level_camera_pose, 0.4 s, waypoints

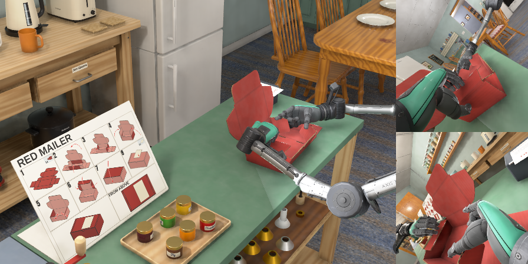R 344 908 1633, -53 7 -85, -85 0 53, 67, tips 15 -10 124, 16 102 125, 6 44 74, -10 40 66, -22 39 60. L 238 910 1472, 6 85 52, -55 46 -70, 47, tips 15 -16 124, 21 -78 125, 4 -78 125, -12 -78 121, -28 -80 109. Base. Camera 1805, 1 50 86, 100 -1 0
R586727658447507415415500553067t500500500i500500500m500500500r500500500l500500500 L559727618506585552445546430047t500500500i500500500m500500500r500500500l500500500 B500500500

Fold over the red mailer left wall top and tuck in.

R586729658447507415415501553068i498502499 L559727618506585552445546430045t500499501i501501500
